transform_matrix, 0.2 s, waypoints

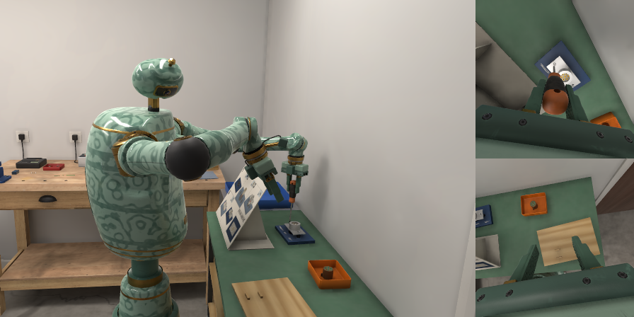R 438 -201 353, 46 12 -88, 25 -97 0, 59. L 567 364 199, -1 -1 -100, 78 -63 0, 32. Base. Camera 343 -1260 686, -2 98 -21, 100 2 4
right matrix: 0.850 0.250 0.463 0.438 0.221 -0.968 0.117 -0.201 0.478 0.003 -0.879 0.353; gripper: 0.059
left matrix: 0.631 0.776 -0.008 0.567 0.776 -0.631 -0.010 0.364 -0.013 0.000 -1.000 0.199; gripper: 0.032
base: 0.000 0.000 0.000

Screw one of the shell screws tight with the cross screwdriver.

right matrix: 0.850 0.250 0.463 0.438 0.221 -0.968 0.117 -0.200 0.477 0.003 -0.879 0.353
left matrix: 0.839 0.543 -0.011 0.567 0.543 -0.840 -0.007 0.364 -0.013 0.000 -1.000 0.196; gripper: 0.000
